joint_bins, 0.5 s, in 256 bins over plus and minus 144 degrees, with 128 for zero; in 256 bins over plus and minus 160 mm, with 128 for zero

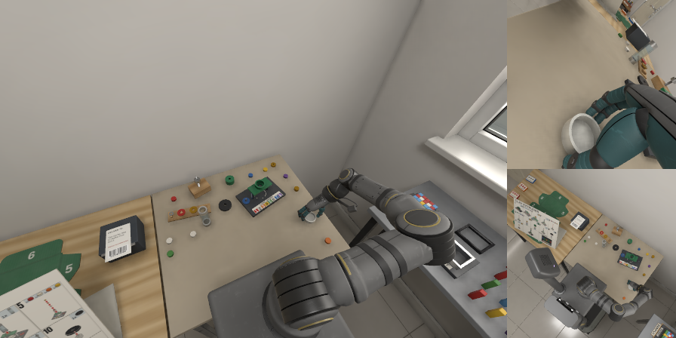R joints 101 74 58 94 -32 68 -112, 300 -247 16, -2 4 -100, 23 97 4, 52, tips 13 7 105, 18 71 105, 3 71 105. Torso joints 581. Base. Camera 11 126 752, 62 -27 -74, -40 -92 0

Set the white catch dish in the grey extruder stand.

128 128 128 128 128 128 128 93 128 129 128 128 124 128 128 125 128 128 128 128 128
